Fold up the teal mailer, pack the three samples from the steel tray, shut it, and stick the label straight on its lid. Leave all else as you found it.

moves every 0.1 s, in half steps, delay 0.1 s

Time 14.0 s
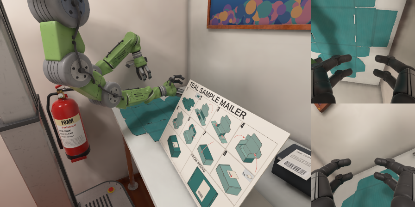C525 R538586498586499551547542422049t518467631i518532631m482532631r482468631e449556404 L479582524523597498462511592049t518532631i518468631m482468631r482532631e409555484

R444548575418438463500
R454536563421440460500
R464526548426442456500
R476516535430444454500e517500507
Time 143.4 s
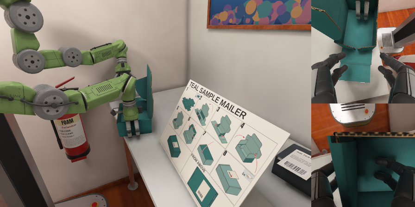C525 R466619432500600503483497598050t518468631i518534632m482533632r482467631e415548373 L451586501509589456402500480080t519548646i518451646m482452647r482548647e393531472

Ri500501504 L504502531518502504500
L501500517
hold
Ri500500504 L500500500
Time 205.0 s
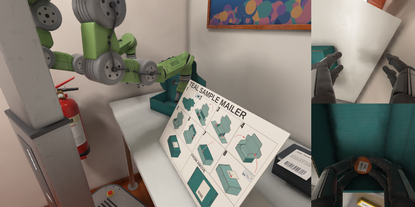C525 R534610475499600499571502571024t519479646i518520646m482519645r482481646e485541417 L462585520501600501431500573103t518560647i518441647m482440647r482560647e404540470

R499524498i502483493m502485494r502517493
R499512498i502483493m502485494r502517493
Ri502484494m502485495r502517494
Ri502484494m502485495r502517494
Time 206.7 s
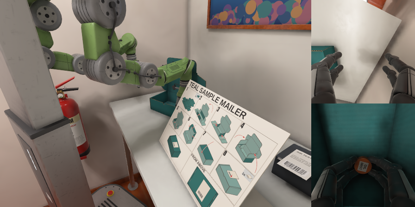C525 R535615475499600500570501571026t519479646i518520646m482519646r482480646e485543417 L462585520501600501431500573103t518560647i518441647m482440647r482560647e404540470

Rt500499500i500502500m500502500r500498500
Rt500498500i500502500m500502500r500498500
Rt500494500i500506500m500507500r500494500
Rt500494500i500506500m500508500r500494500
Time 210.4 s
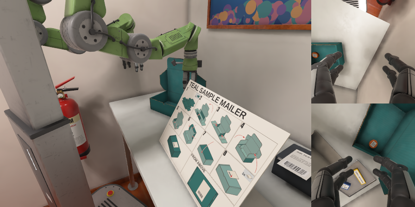C525 R540575457500600501526499597050t519467646i518533646m482533646r482468646e481517407 L462560520501600501431500573103t518560647i518441647m482440647r482560647e404515470

R588490450497474500500
R592504459499474498500
R595518470499474498500
R592530479499476498500
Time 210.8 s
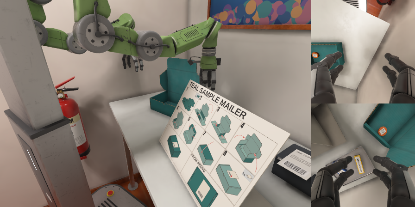C525 R559572447500600501505500600050t519467646i518533646m482533646r482468646e492516408 L462560520501600501431500573103t518560647i518441647m482440647r482560647e404515470

R586544486500480497500
R576558488500482497500
R554568490500488497500
R531570492
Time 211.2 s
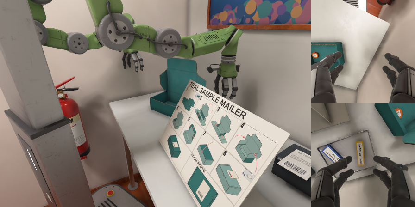C525 R578582443499600500488500599050t519467646i518533646m482533646r482468646e508515411 L462560520501600501431500573103t518560647i518441647m482440647r482560647e404515470

R514556495
R505534496
R500514500
hold
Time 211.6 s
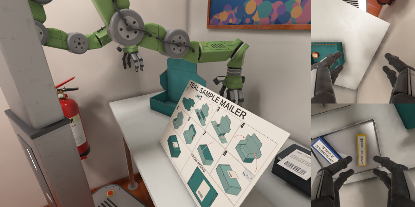C525 R583594441499600500486500599050t519467646i518533646m482533646r482468646e513516412 L462560520501600501431500573103t518560647i518441647m482440647r482560647e404515469

hold
R497500500
R497502500
R497510500
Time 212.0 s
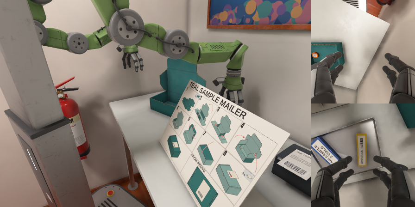C525 R583595442500600500487500599050t519467646i518533646m482533646r482468646e513516412 L462560520501600501431500573103t518560647i518441647m482440647r482560647e404515470

R496524498
R495548496
R495568494
R498566497
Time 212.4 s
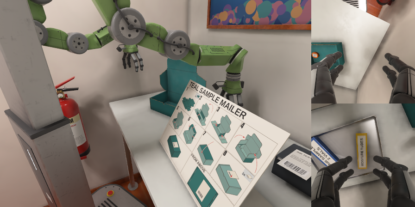C525 R583601441500600500487500599050t519467646i518533646m482533646r482468646e514517412 L462560520501600501431500573103t518560647i518441647m482440647r482560647e404515470

R497554500
R497536500
R496522498
R497510500
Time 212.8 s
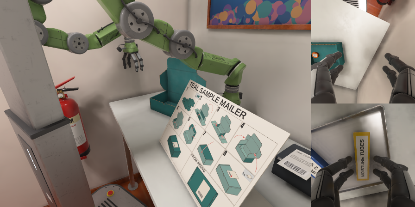C525 R583614441499600500487500599050t519467646i518533646m482533646r482468646e519517414 L462560520501600501431500573103t518560647i518441647m482440647r482560647e404515469

hold
Rr500499501
Ri500501501
Rt500502501i500498501m500498501r500502501
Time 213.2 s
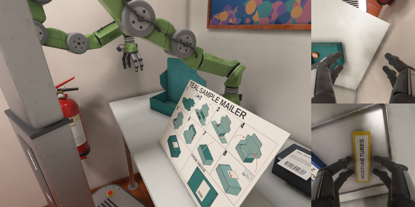C525 R583615441500600500487500599050t519467646i518533646m482533646r482468646e519516414 L462560520501600501431500573103t518560647i518441647m482440647r482560647e404515469

R496500498t500508500i500492500m500492500r500507500
R496500498t500502500i500498500m500499500r500502500
Rt499505499i500491499m500493499r500509499
Rt500509497i500485496m500486496r500516496
Rt500515496i500478494m500479494r500522494
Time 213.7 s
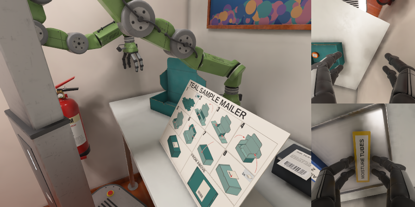C525 R583615441500600500487500599041t519471646i518528646m482529646r482471646e519516414 L462560520501600501431500573103t518560647i518441647m482440647r482560647e404515470

Rm500482494r500518494
Rm500483495
Rm500484495
hold
Rr500518495
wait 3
R497486500
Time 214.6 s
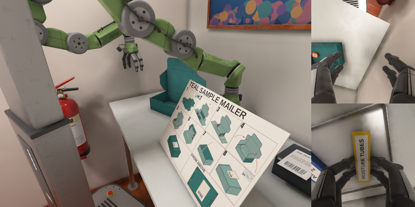C525 R583615441500600500487500599031t519476645i518523645m482523645r482476646e519516414 L462560520501600501431500573103t518560647i518441647m482440647r482560647e404515469

R497472500
R493452500
R488434501
R485416504
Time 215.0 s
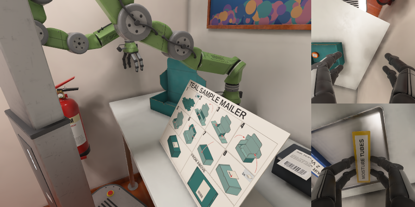C525 R582610441500600500487500599031t519476645i518523645m482523645r482477646e516518413 L462560520501600501431500573103t518560647i518441647m482440647r482560647e404515470

R482402506
R473398507498496501500e469494495
R464402509498490501500
R447414512498482501500
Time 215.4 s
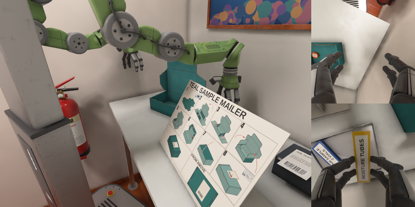C525 R579590442501600500486500599031t519476645i518523645m482523645r482477646e508518411 L462560520501600501431500573103t518560647i518441647m482440647r482560647e404515470

R430426512500476503500
R416444515500470503500
R410462519500466503500
R410480527500464503500
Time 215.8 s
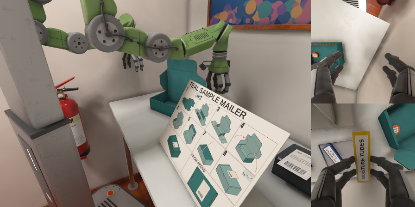C525 R565575445501600500469500595031t519476645i518523645m482523645r482477646e496518408 L462560520501600501431500573103t518560647i518441647m482440647r482560647e404515470

R413494534500462503500
R418508543500462503500
R422520553500464503500
R426530562498468501500
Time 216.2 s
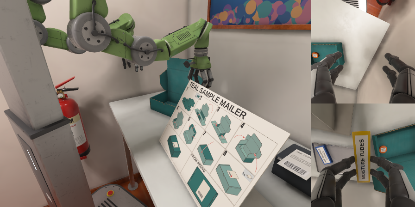C525 R546573452501600500445500583031t519476645i518523645m482523645r482477646e484520407 L462560520501600501431500573103t518560647i518441647m482440647r482560647e404515470

R432538570500474500500
R444542576501484502500
R454546579501492502500
R463548582
